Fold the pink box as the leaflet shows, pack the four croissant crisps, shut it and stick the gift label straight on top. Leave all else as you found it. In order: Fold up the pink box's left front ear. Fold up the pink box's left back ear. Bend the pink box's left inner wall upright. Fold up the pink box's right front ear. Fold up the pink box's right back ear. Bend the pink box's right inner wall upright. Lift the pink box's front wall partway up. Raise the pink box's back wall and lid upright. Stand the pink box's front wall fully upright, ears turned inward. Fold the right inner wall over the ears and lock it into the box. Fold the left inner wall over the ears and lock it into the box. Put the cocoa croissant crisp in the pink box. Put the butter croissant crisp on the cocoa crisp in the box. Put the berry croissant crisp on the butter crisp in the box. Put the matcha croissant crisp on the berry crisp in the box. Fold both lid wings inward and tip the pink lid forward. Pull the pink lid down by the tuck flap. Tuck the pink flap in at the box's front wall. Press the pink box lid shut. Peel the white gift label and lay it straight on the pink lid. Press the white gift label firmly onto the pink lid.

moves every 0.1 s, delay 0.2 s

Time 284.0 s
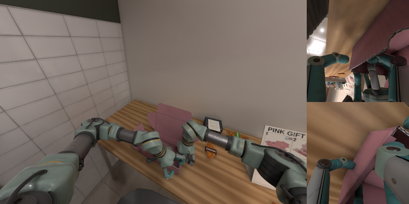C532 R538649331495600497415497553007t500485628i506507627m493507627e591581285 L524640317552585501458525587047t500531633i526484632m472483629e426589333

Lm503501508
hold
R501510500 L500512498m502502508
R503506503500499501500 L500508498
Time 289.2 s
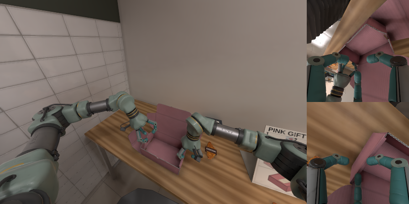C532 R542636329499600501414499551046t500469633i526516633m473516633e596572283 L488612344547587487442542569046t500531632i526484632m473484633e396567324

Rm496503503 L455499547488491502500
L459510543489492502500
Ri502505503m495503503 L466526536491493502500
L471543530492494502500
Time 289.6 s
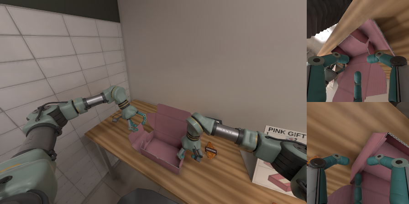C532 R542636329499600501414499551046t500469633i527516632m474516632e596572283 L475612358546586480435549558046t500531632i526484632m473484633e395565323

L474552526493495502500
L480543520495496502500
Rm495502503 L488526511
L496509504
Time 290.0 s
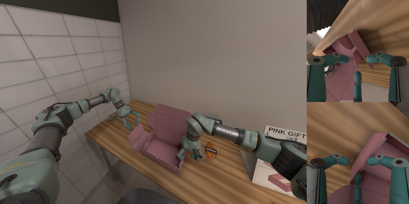C532 R542636329499600501414499551046t500469633i527516632m473516632e596572283 L463621370547584474430554547046t500531632i526484632m473484633e399568326

hold
hold
Ri503505504
Rm495502504
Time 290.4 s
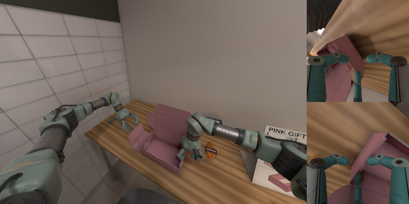C532 R542636329499600501414499551046t500469633i527515632m473516632e596572283 L459630374546584472428554543046t500531632i526484632m473484633e402571327

hold
L501498499
Rm494502504
hold
Ri503506505 L501498500
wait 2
L502496498500499500500
L508479492501497501500
L517462484502494503500
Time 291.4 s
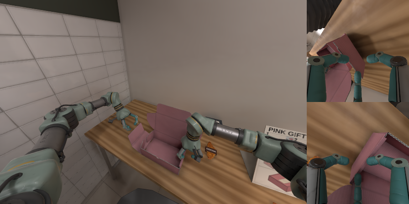C532 R542636329499600501414499551046t500469633i526515632m473516632e596571283 L459630374546584472427554543046t500531632i526484632m473484633e402571327

Ri504506505 L531462472503490506500e485484493
L543477461503487508500e489491494
R501507499 L551492455503484510500e495497497
Rm494502504 L552501454503484510500
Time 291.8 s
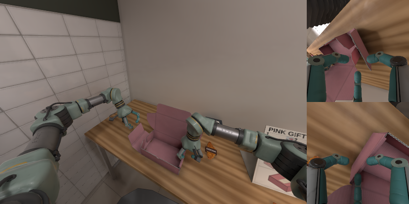C532 R543636329499600501414499551045t500469633i526515632m473516632e596572283 L465620369544587478422550538046t500531632i526484632m473484633e398567325

L545518460503486508500
L534537469502489506500
Ri505506504 L520552481501493503500
L510555491
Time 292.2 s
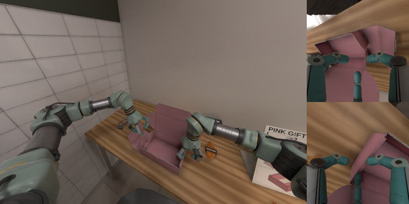C532 R542636329499600501414499551046t500469633i526516633m473516633e596571283 L479620356538592488413540527046t500531632i526484632m473484633e398566325

L509539496
Rm493502504 L513521496
L517505495
L517500495
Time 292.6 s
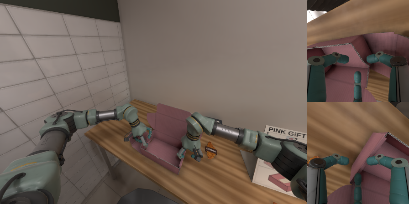C532 R542636329499600501414499551046t500469633i527515633m474516633e596571283 L485637351536593491410537522046t500531632i526484632m473484633e401575326

L513498496
Ri505506504 L507496498
L502487499
L500475500
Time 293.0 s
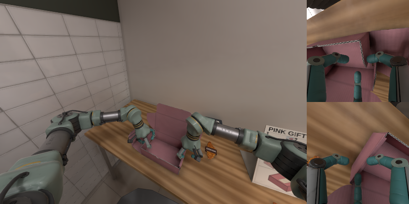C532 R542636329499600501414499551046t500469633i527515633m474516633e596571283 L490639350536593491410537522046t500531633i526484632m473484633e404577327

L500466500
Rm492502504 L498461501
L492456506500502499500
L482453513499504498500
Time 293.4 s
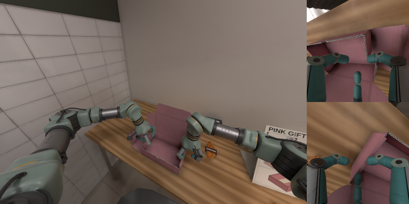C532 R542636329499600501414499551046t500469633i527515633m474516633e596571283 L490633350536593491410537522046t500531633i526484632m473484633e404574328

L470463523498508495500
Ri506506504 L461477530497510494500
L454491535497512492500
R500507499499500499500 L452497536497512492500
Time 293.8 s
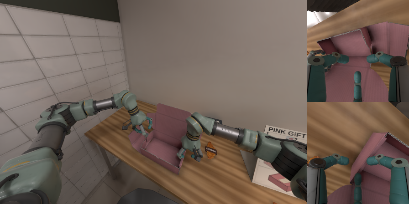C532 R542636329499600501414499551046t500469633i527516633m473516633e596571283 L485619354538592489412539526046t500531633i527484632m473484633e401567327

Ri506507504 L453504535497512492500
L457512532497511493500
L465527527498510494500
Rm492503504 L473539520499508496500
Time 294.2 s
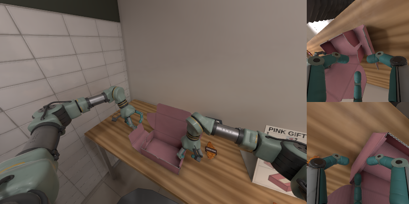C532 R542636329499600501414499550046t500469633i527516632m473515633e596571283 L468617367545587479421550536046t500531633i527484632m473484633e397565325

L484533512
L492519505
Rm491503504
hold
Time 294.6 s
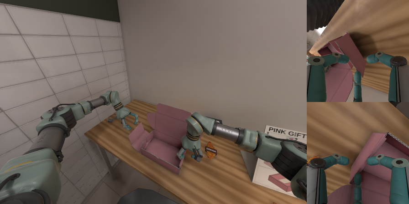C532 R542636329499600501414499550046t500469633i527516632m473515632e596571283 L459628374547584473427554542046t500531633i526484632m473484633e400569326

Ri506505505
L501499499500500500500
L501505499
L503515499
Ri505504505 L504525498
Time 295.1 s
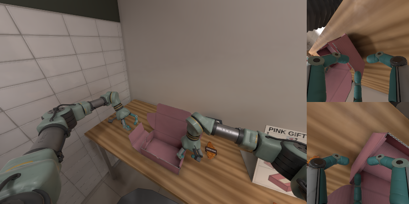C532 R542636329499600501414499550047t500469633i527517633m473515633e596571283 L459629374547584473427554542046t500531633i526484632m473484633e401570326

Ri505504504 L505530497
L504532497
Rm493503504 L504532497
Ri505504504m494503504 L509524495499500498500
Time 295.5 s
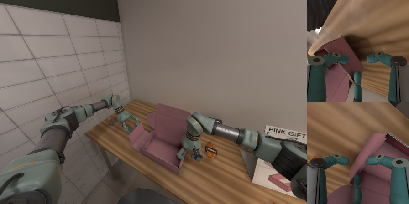C532 R542636329499600501414499550047t500469633i527516633m472515633e596571283 L460635373547584473427554542046t500531633i526484632m473484633e402573327

L516511490497500495500
L523495487496500492500
L526485485495500490500
Rm495504504 L527480484495500491500
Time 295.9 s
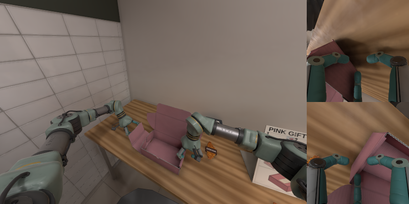C532 R542636329499600501414499550047t500469633i527516633m472515633e596571283 L462644372549583472428556541046t500531633i526484632m473484633e404578327

Ri505503504 L527480484496500493500
L528481483497500495500
Ri504503504 L529483483e502496502
L530485483
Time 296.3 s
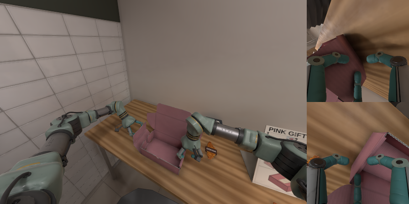C532 R542636329499600501414499550047t500469633i528516633m472515633e596571283 L471639367557576468434565538046t500531633i527484632m473485633e404579326

Rm496504504 L531488482501500501500
L532492481501500502500
L533496481502500504500
Rm496504503 L528498484
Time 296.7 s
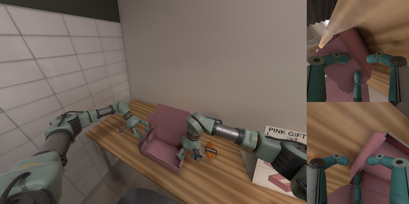C532 R542636329499600501414499550047t500469633i528516633m472515633e596571283 L480635362559574467436567537046t500531633i527484632m473485633e404578326

hold
hold
Ri503502504 Li501500501
hold
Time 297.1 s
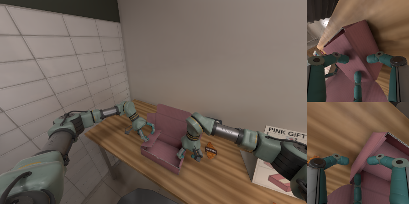C532 R542636329499600501414499551047t500469633i528516633m472516633e596571283 L490634356556577468434564538046t500531633i526485632m474485632e406579327

Rm497504503 Lm499499501
Ri503502503 L501500499501500501500
L503503498503500505500
Ri502502503 L504506497506500509500
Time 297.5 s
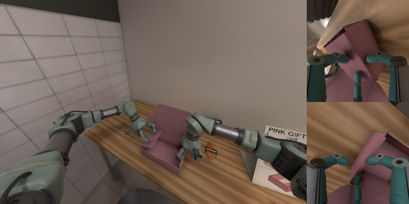C532 R542636329499600501414499551047t500469633i528516633m472515633e596571283 L490634356556577468434564538046t500531633i526485632m473485632e406579327

L505507497507500513500
L505506497508500514500
Ri502501503 L504504498508500515500i502500501
Rm498504503 L503504498508500514500
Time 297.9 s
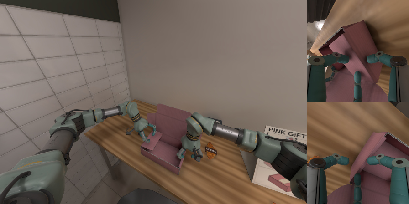C532 R542636329499600501414499551047t500469633i528516633m472516633e596571283 L491636356548584473427555541046t500531633i526485632m473484633e407577328

L502504499508500514500
Ri501501503 L502506498508500514500m500501500
L503507498508500515500
L502508498508500515500
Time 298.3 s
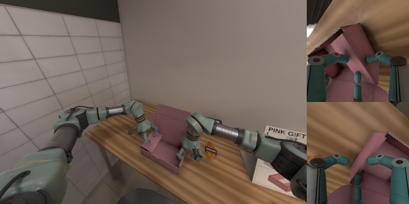C532 R542636329499600501414499551047t500469633i528516633m472516633e596571283 L491637356535591480421541545046t500531633i527485632m473484633e411574331

L502509498508500515500
L501510499508500514500
Rm499504502 L502512499508500514500
L501513499508500514500t500501501i497502500m503502500
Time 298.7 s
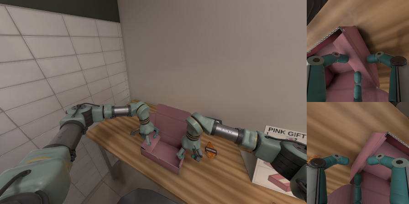C532 R542636329499600501414499551047t500469633i528516633m472516633e596571283 L491640356517598490415520549047t500531633i528484633m473484633e416571334

Ri500500503 L501514500507500512500i496502500m504503500
L500513500505500509500i496502500m504503500
L499511502502500505500i495503500m504503500
L499510504499500502500i495503500m504503500
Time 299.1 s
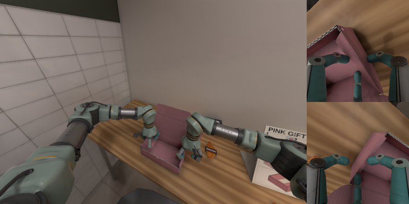C532 R542636329499600501414499551047t500469633i528516633m472516633e596571283 L491644356504600498413504550044t500532633i526485633m475485632e423570336

Ri500500502 L498508506i495503500m504503501
Rm500504502 L498507507497500500500i495503500m503503501
L498505508i495504500m503503501
Ri500499502 L498505508497500500500i495504499m503504500
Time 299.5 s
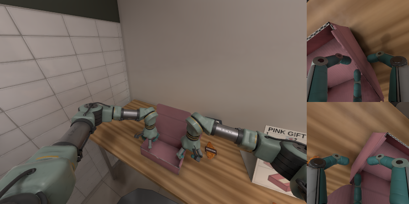C532 R542636329499600501414499551047t500469633i528516633m472516633e596571283 L491648357500600499413500550037t500532633i521487633m481487632e426571337

Rm500503502 L498503508i495505499m503504501
Ri499499502 L498502507498500500500i495505499m502505501
L497501506498499500500i495505499m502505501
Ri499498502m500503502 L497500505i495505499m502506501
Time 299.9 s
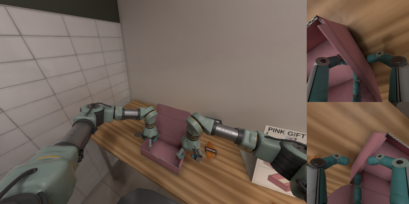C532 R542636329499600501414498551047t500469633i528517633m472516633e595572283 L491649359500600496413502550032t500532634i518487634m486488632e427572337

Li494506498m502506500
Rm500502502 Li499503498m503506500
Lt500493497i489508491m507509493
Lt500484493i481514482m516514484
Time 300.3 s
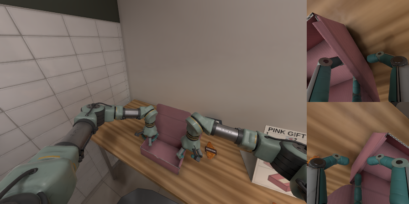C532 R542636329499600501414498551047t500469633i527516633m473516633e595571283 L491649360500600494413503549028t500532634i515489635m489489633e428572337

Lt500479489i476516475m521517475
R501507497m500500502 Lt500486492i482513482m517513481
Lt500484492i478513481m521514480
Rm500500502 Li478512482
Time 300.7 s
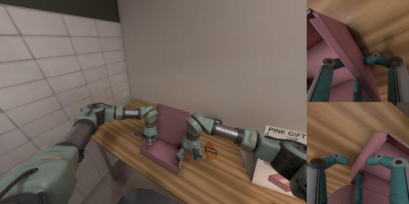C532 R542636329499600501414498551046t500469633i526515632m473518633e595571283 L491649360500600494413503549009t500522629i507495628m494495629e428572337

Lt500485493i478513481m522513480
Rm500499502 Lt500483491i476513478m524514477
Ri501500502 Lt500482489i475513476m525514475
Li475513476
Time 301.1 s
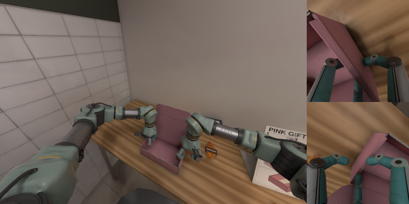C532 R542636329499600501414498551046t500469633i526515632m473517633e596571283 L490649360500600494413503549005t500520630i506497630m495498631e428572337

Lt500483489i476513477m524513476
R502506497i502500502m500498502 Lt500486491i479511481m522511480
R502501497 Lt500488492i481510483m519510483
R502494497 Lt500490494i483508486m517509486
R502485497m499497502 Lt500491495i485507489m515508488
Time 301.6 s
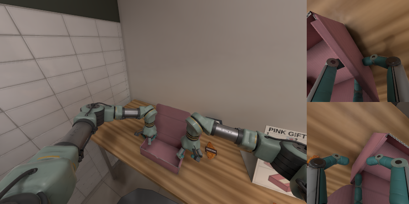C532 R542636329499600501414499550046t500469633i526515633m473517633e596571283 L490649360500600494413503549004t500519632i505498632m495498633e428572337

R497478498500499500500m499498501 Lt500492496i487506490m514507490
R481480500505495501500i500500499m500500499 Lt500493496m513506490
R463488502510490503500i499500498 Lt500492496
R450496503514486503500m500501498
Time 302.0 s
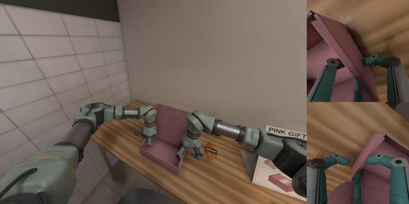C532 R542631329499600501413499550046t500469633i528515634m473514635e596569283 L490649360500600494413503549004t500520632i505498633m495499633e427572336

R446499504515485504500
R446499504515485504500
R447499504515485505500
R447499504515485505500
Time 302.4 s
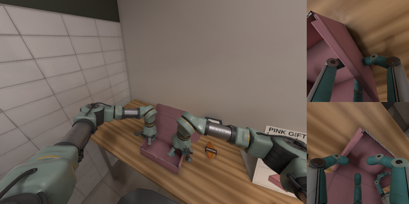C532 R526630331495599515407490536046t500469633i527515632m473515633e590569286 L490649360500600494413503549004t500519632i505498633m495498633e427572336

R447499504515485504500
R447499504515485504500
R447501504515485504500
R448512504514485504500
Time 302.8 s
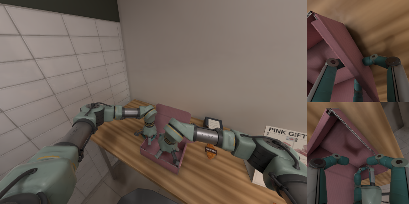C532 R510630333487595528404482519046t500469633i527515632m473515632e582573289 L490649360500600494413503549004t500519632i505498633m495498633e427572336

R453520503513486504500e474525502
R468518502509490503500
hold
hold
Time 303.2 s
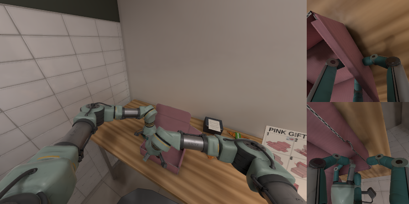C532 R490634335477588541403476496046t500469633i527515632m473515632e572579291 L490649360500600494413503549004t500519632i505498633m495498633e428572336

hold
hold
hold
hold
R502499498
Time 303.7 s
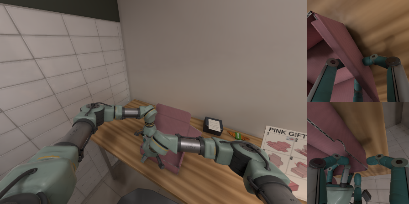C532 R488635336474587543403475493046t500469633i527515632m473515632e570582291 L490649360500600494413503549004t500519632i505498633m495498633e428572336

hold
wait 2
R499499499
R494500503
R487501507
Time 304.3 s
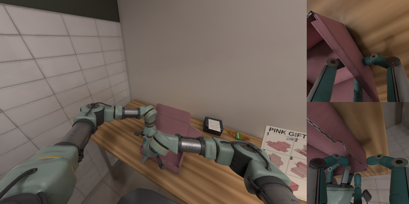C532 R488635335474587543403475493046t500469633i527515632m473515632e571582291 L490649360500600494413503549004t500519632i505498633m495498633e428572336

R482504510500501500500
R482506510
R488509506
R494510503 L501501499
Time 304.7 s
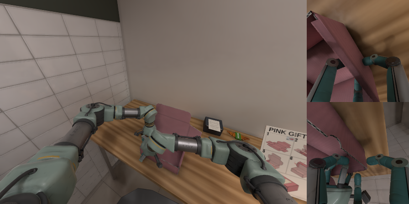C532 R485636338475587543403475493046t500469633i527515632m473515632e567582292 L490649360500600494413503549004t500519632i505498633m495498633e428572336

R500510500 L501503499
R501510498m500500501 L501505499
R502511498 L500507499
R502513498 L500508499t500492495m514507489
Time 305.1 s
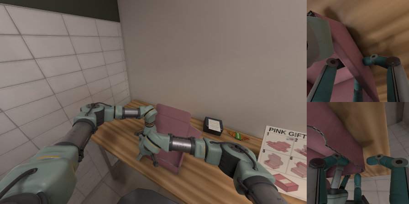C532 R482639340475586543403475494046t500469633i527515632m473515631e563585292 L490649360500600494413503549004t500519632i505498633m495498633e428572337

Rm503500503 L500508499t500491495i485507488m515507488
Rm504500504 Lt500490495i484508487m517508486
R502510499498500499500m504500505 Lt500488494i481509484m519510483
R502509499m505500505 Lt500487494i480510482m520511481
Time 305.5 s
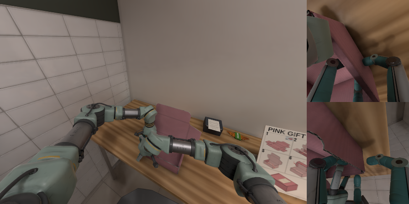C532 R482640340474585545404474493047t500469633i527515632m470516630e563586293 L490650361500600495413503549004t500520631i505498633m495498633e428573337

Rm505500506 L501506498i480511481
hold
Rm505500506
Rm505500506
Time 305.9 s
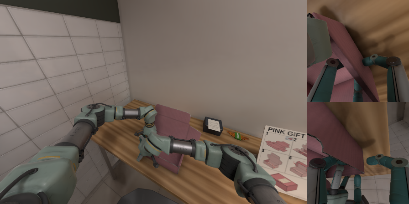C532 R482640341473585545404474493047t500469633i527515632m471516630e564587293 L490650361500600495413502549004t500519630i505498633m495498633e428573338

R501507499m506500506 L500504499
R501503499 L497500500
R501501499 L496498501t500493497i489506491m511506491
L495497501t500501500i500501500m501500500
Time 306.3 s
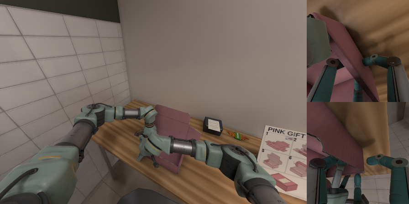C532 R482640341473585546404474493047t500469633i527515632m472516632e564587293 L490650361500600495413502549004t500519630i505498633m495498633e428573338

R501503498 L496498501t500502500i501500500m499500500
Lt500504500i502499500m498499500
Rm502500501 Lt500504500i503499499m497499499
Lt500508501i510495499m491495499
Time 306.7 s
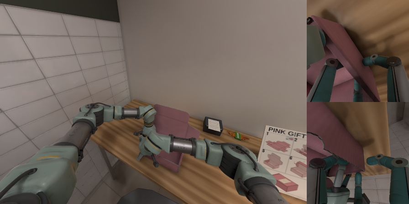C532 R482638340474585545404474493045t500469633i527515632m475516635e564585292 L489649361500600494413503549006t500520631i506497634m494497634e427572337

Rm502499500 L501493499501500500500t500511505i521488499m481489499
L501482498504500500500t500512507i522487498m481489499
Rm501499500 L502472497506501500500t500506504i513492500m487492500
Rm501500500 L503466497506501500500t500500498i504497500m492495499
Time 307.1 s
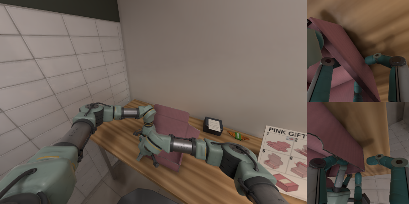C532 R482639340474586544404474493045t500469633i527515632m474516635e564585292 L489649361500600494413503549025t500528632i515492633m486493633e427572336

Rm501500499 L504464498t500497497m494497500
L504465497t500497497
R501503498 L498470501
L488480506
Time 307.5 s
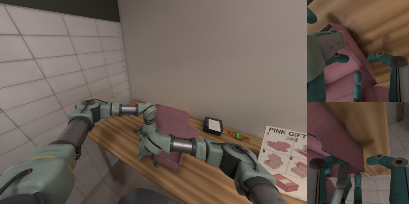C532 R482639340474586544404474493046t500469633i527515632m473516634e564585292 L489640361500600500413500550048t500533634i528484632m473484632e425566337

L482493509m499500500
L486504506
R501503498m503499500 L493511503m501500500
R501505498m503499500 L499514500
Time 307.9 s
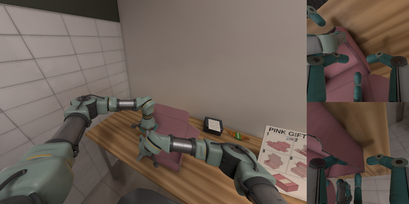C532 R482639340474586544404474493046t500469633i527515632m472516633e564585292 L487632362500600500413500550048t500531633i527484632m471483632e422562336

R502506498m503499500 L501514499
L501513499m501501501
L500513499
R501505499 L499513499i499499502
